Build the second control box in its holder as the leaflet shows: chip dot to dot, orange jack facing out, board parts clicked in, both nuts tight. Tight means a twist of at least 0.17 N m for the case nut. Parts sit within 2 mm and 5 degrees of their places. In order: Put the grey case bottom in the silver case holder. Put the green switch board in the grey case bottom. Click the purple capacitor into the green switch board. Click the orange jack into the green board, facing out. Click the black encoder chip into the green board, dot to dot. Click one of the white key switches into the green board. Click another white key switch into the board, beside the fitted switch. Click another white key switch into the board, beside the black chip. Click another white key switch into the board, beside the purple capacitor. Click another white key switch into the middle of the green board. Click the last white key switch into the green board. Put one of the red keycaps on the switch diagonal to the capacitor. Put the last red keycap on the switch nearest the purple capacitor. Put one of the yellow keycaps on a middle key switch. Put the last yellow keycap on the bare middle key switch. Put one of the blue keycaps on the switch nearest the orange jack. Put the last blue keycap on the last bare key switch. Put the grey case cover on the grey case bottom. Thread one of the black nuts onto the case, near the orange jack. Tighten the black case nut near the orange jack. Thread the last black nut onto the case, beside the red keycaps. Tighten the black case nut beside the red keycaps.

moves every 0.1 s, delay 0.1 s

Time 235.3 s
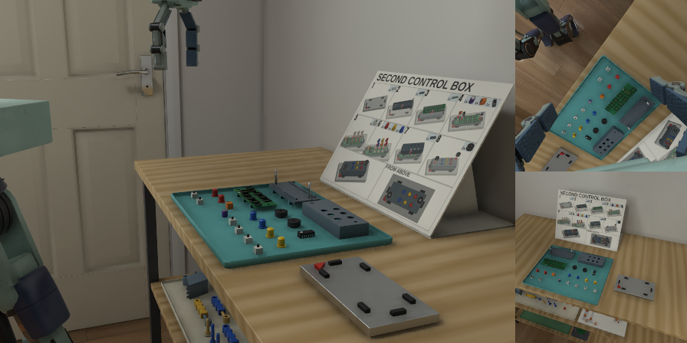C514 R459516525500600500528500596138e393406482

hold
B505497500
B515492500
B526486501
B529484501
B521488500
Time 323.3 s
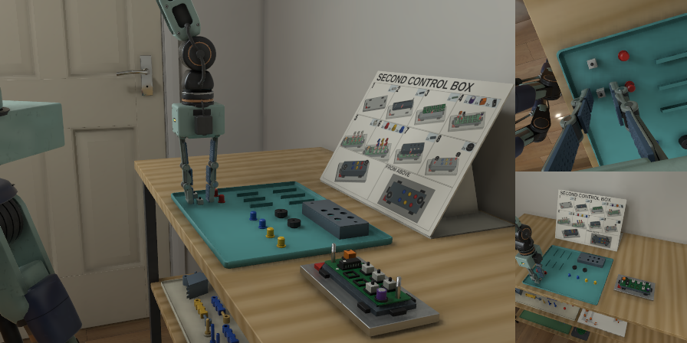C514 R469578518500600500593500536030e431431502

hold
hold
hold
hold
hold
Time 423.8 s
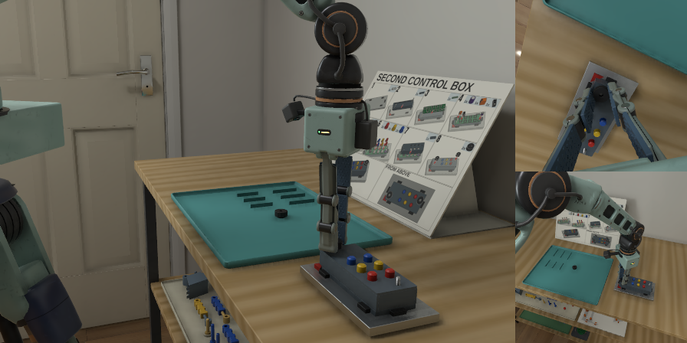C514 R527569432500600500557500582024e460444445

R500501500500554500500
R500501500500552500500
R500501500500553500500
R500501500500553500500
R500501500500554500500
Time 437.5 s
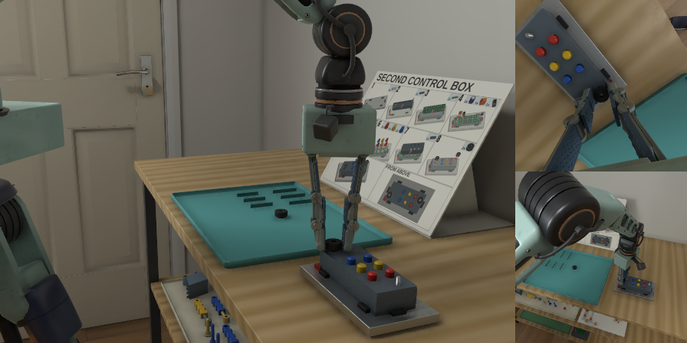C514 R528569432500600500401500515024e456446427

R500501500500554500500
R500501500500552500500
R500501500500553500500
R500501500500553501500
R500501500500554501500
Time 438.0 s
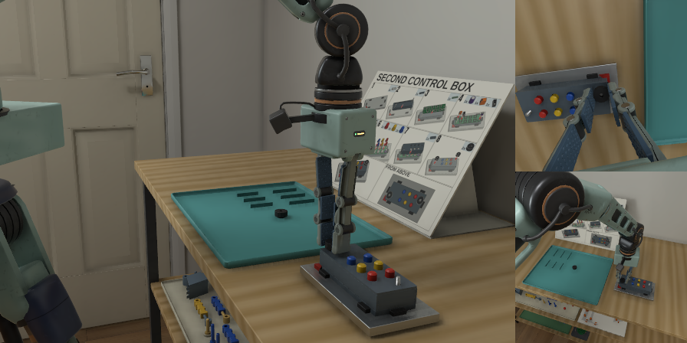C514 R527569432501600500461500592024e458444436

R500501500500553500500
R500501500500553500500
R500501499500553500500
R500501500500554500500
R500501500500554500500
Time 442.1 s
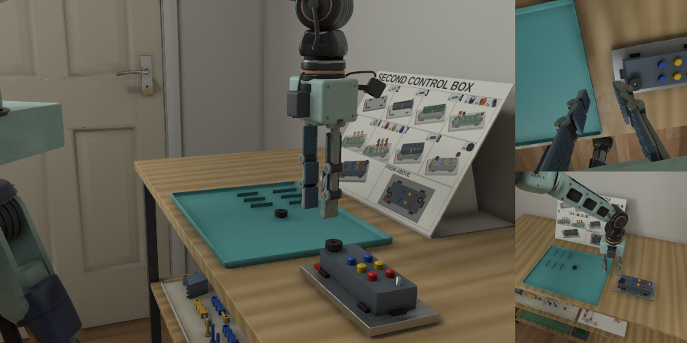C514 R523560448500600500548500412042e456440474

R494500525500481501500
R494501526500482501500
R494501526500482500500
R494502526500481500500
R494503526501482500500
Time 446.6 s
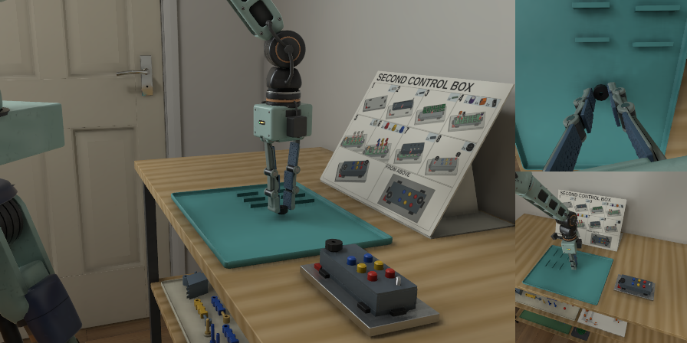C514 R511575497500600500580500560023e452441485

R508486474500482500500
R510487468500482500500
R513487462500482501500
R515488457500482501500
R516489452500482500500
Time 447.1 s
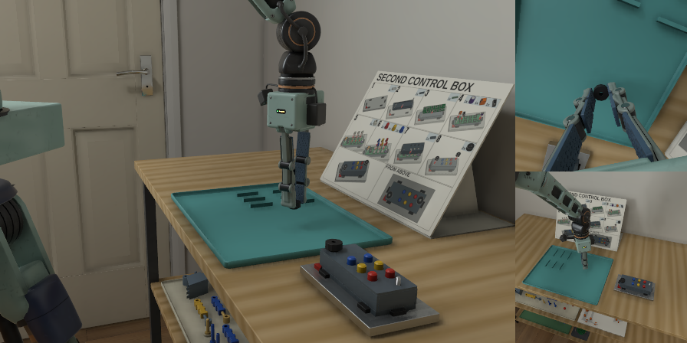C514 R517568480499600499554501584023e453438473

R516490450500482499500
R516490450500483500500
R516491451500484500500
R517493450500484500500
R517494449500484500500
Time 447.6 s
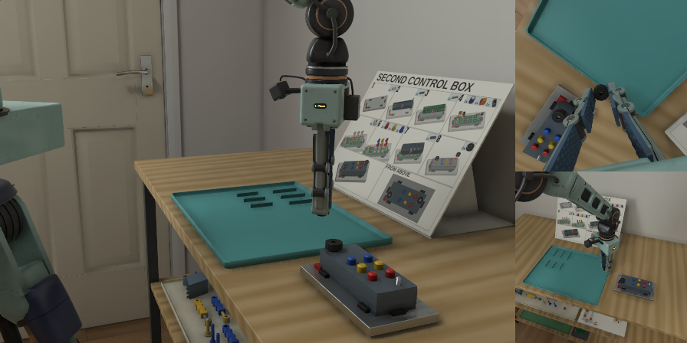C514 R527563453500600500524500597023e456438456

R517495449500484500500
R516495450500483499500
R516496450499483499500
R516498451499482499500
R516499454500482500500
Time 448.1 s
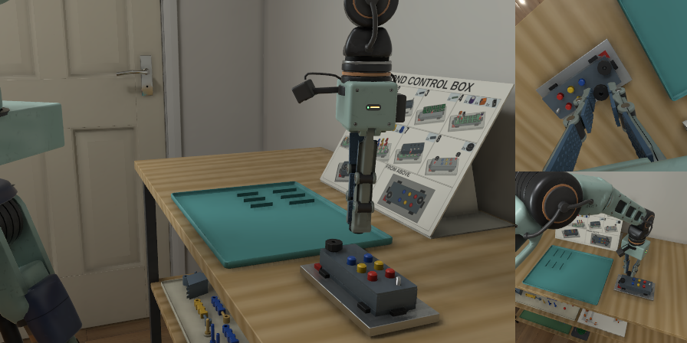C514 R537560426500600500492500600023e460446439

R514501459500482500500
R512503465499481499500
R509504472499481499500
R507505480500483499500
R505507488500485500500
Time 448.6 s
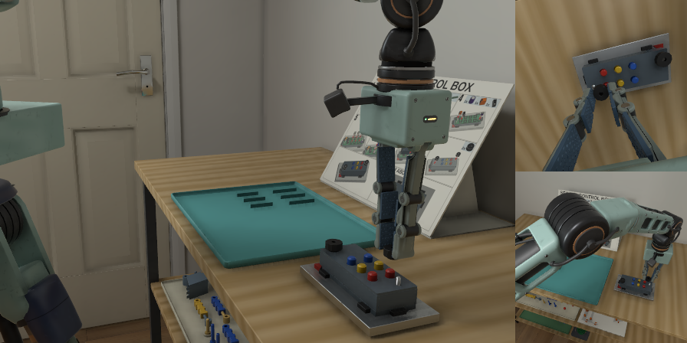C514 R543561407500600500458500591023e463459427

R502507494499490500500
R501507499500495500500
R500504500500498500500
hold
hold
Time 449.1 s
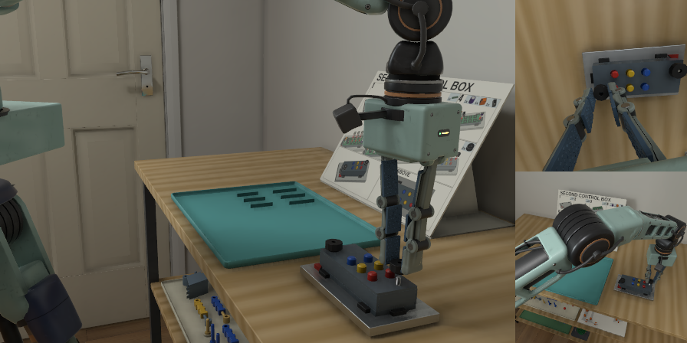C514 R544564404500600500447500585023e464464425

hold
R500502500
R500504500
R499504500
R500503500
R500503500
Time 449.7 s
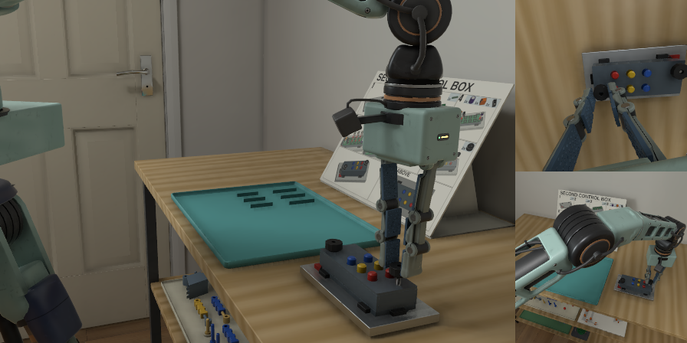C514 R544565404500600500447500585023e464464425

R500504500
R500504500
R500503500
R500502500
R500502500
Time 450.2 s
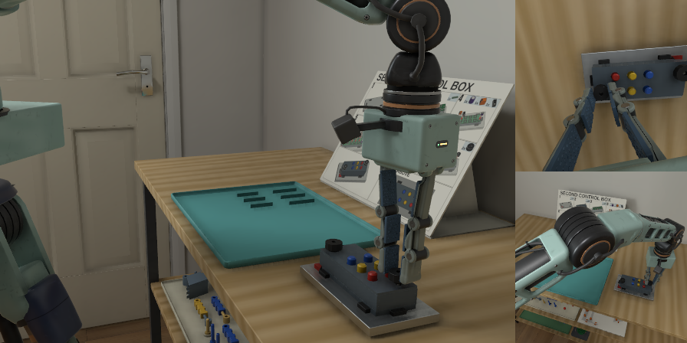C514 R544567404500600500447500585023e465465425

hold
hold
R500502500500522500500
R500502500500544500500
R500502500500552500500
R500502500500552500500
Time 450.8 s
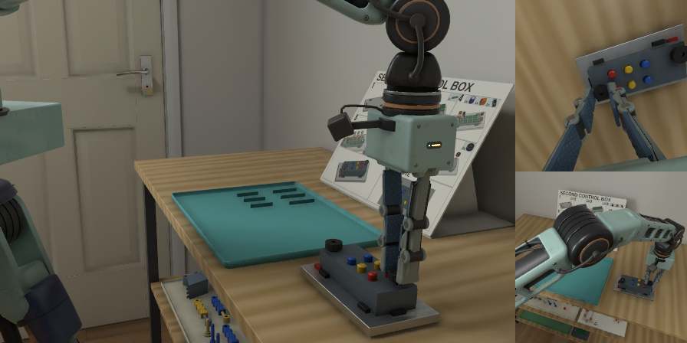C514 R544567404500600500477500597023e465465426

R500502500500552500500
R500502500500554500500
R500502500500553500500
R500502500500553500500
R500502500500553500500
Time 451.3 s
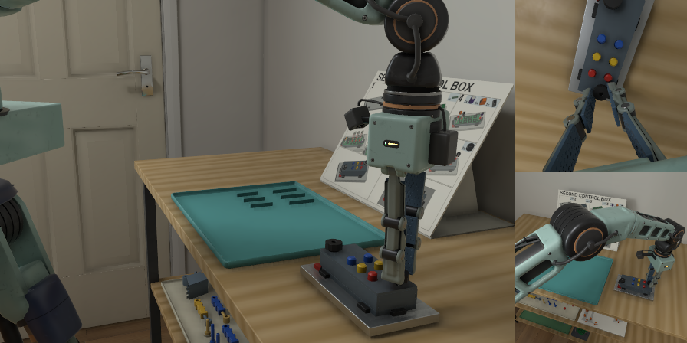C514 R544567404500600500568500573023e467465431

R500502500500554500500
R500502500500554500500
R500502500500553500500
R500502500500554500500
R500502500500553500500
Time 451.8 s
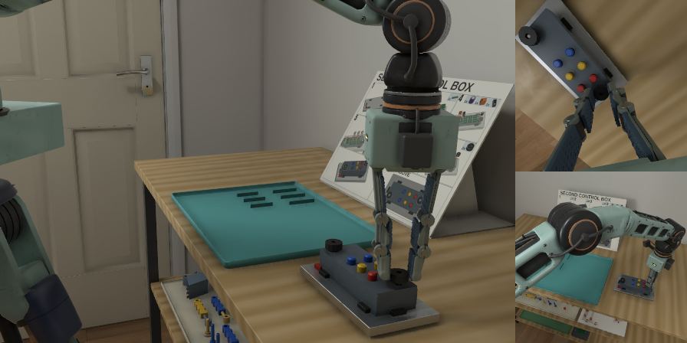C514 R544567404500600500599500483023e468466435

R500502500500553500500
R501502500500553500500
R501502500500553500500
R501502500500553500500
R500502500500553500500
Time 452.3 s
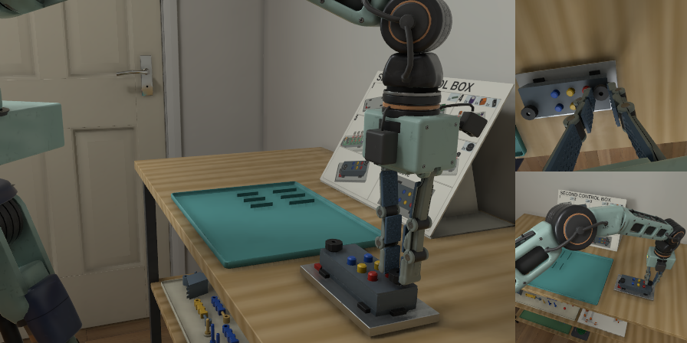C514 R544567404500600500539500408023e469467439

R500502500500549500500
R500501500500531500500
R500500500500512500510
hold
hold
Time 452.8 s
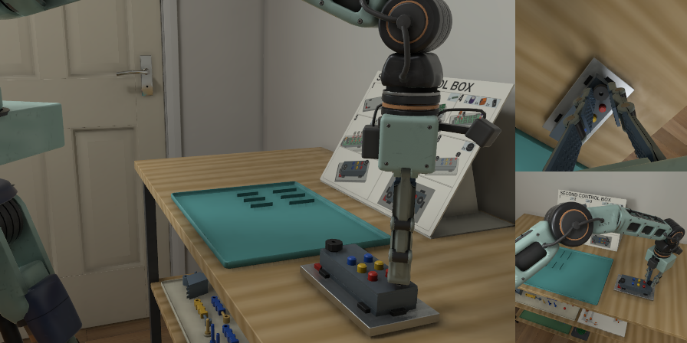C514 R544567404500600500473500404025e470468442

hold
R500499500500496500500
R500499500500477500500
R500499500500457500500
R501499500500448500500
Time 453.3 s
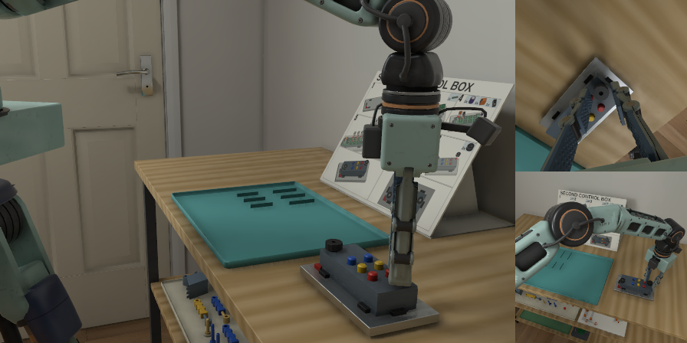C514 R544567404500600500488500401034e470467442

R500499500500446500500
R500500500500445500500
R500500499500447500500
R500500500500445500500
R500500500500445500500
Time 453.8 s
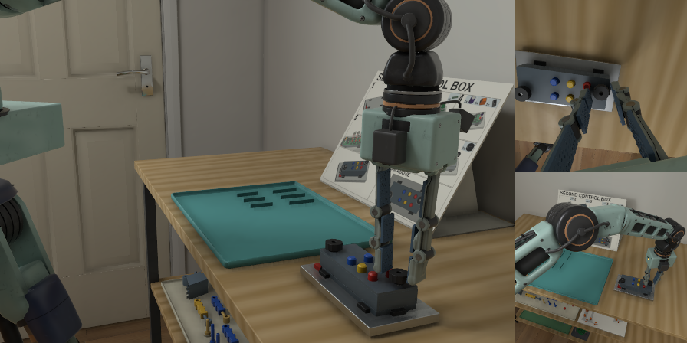C514 R544567404500600500577500436034e469466437

R499500500500446500500
R500500500500447500500
R500500500500447500500
R500500500500445500500
R500500500500445500500
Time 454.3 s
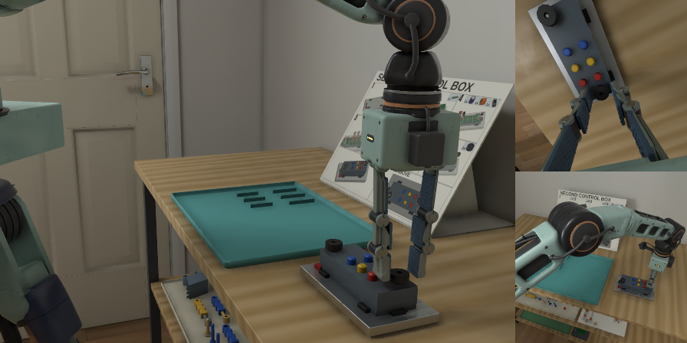C514 R544567404500600500595500533034e467465433

R500500500500445500500
R500500500500447500500
R500500500500447500500
R500500500500446500500
R500500500500446500500
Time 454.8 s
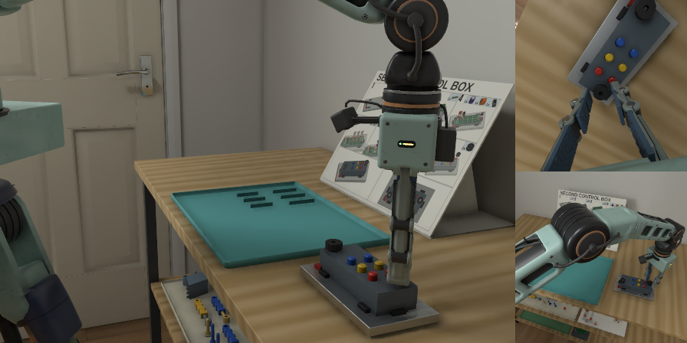C514 R544567404500600500520500598034e466464428

R499500500500446500500
R500500500500447500500
R500500500500447500500
R500501500500446500500
R500500500500446500500
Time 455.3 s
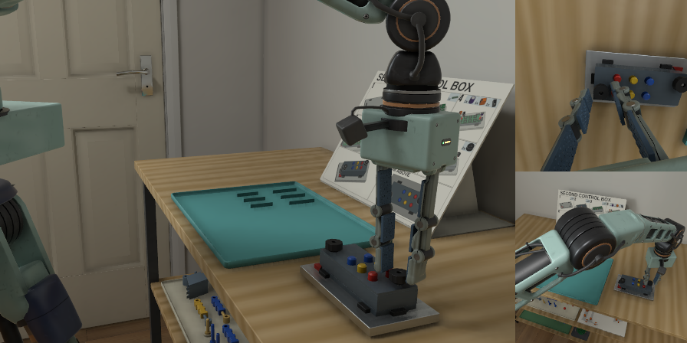C514 R544567404500600500427500568034e464465423

R501500500500445500500
R500500500499445500500
R500501500500445500500
R500500500500445500500
R500501500500447500500
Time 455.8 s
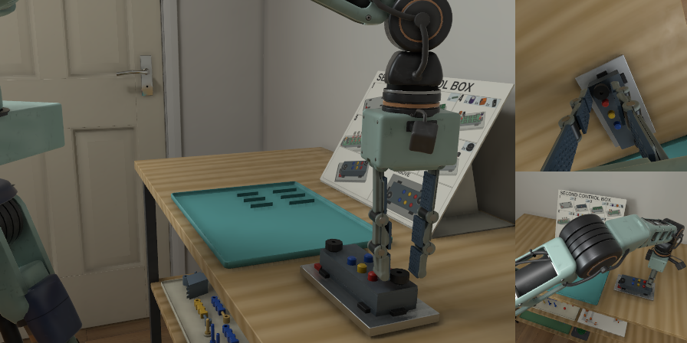C514 R544567404500600500404500472034e462467418

R500500500500445500500
R500500500500449500500
R500500500500470500500
R500500500500490500500
hold
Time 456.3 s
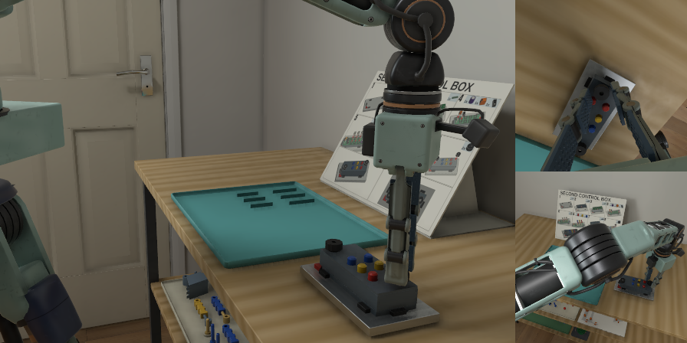C514 R544567404500600500460500408034e461468415

hold
hold
R500500501500500500467
hold
hold
hold
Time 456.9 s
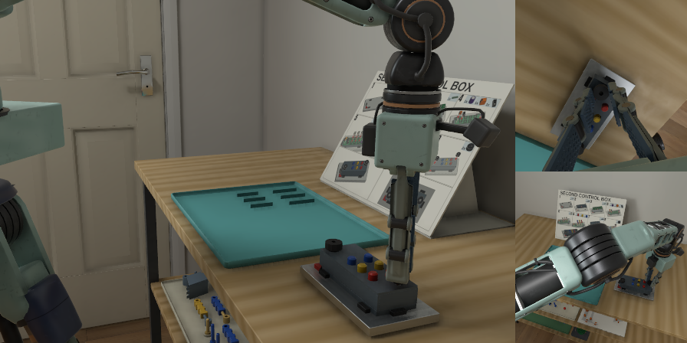C514 R544567404500600500461500408025e461468415

hold
hold
R500500500500504500500
R500500500500523500500
R500501500500543500500
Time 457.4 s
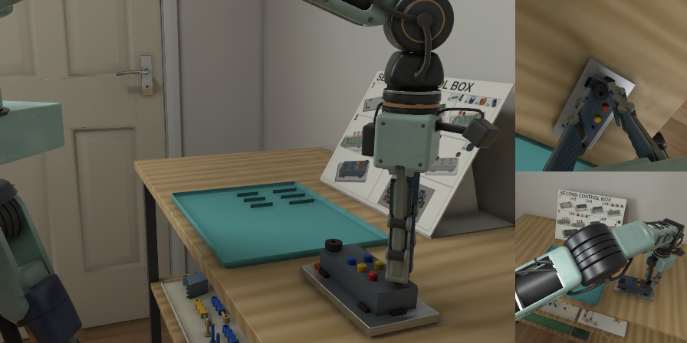C514 R544567404500600500455500411024e461468415

R500501500500552500500
R500501500500554500500
R500501500500554500500
R500500500500554500500
R500500500500553500500
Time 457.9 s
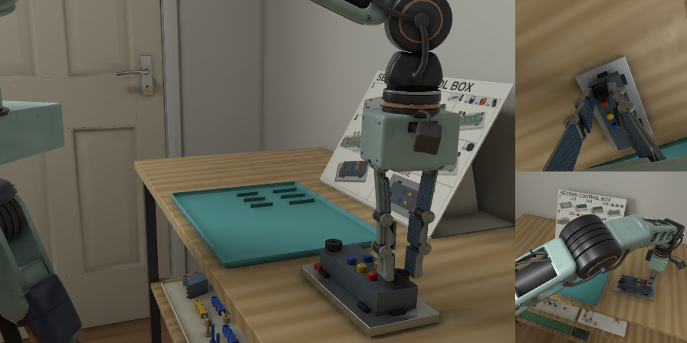C514 R544567404500600500401500487024e463466419

R500501500500553500500
R500501500500554500500
R500500500500553500500
R500500500500553500500
R500501500500554500500
